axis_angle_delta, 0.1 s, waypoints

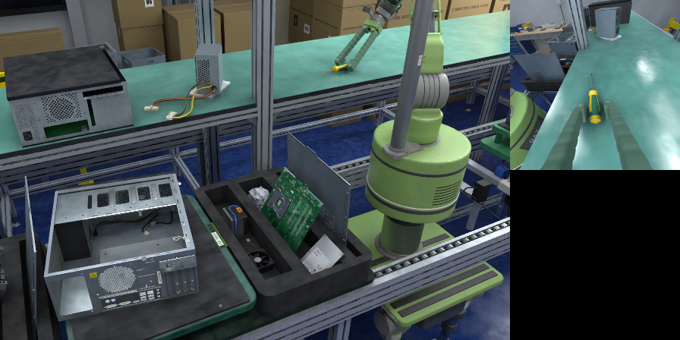R 534 5 1158, -14 73 -67, 98 18 0, 46. Camera -1045 1199 1846, 76 -37 -53, -44 -90 0

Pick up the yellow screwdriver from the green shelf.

position: 0.0 0.2 -0.3; rotation: -0.55 -0.64 -0.53 0.2; gripper: 3.6
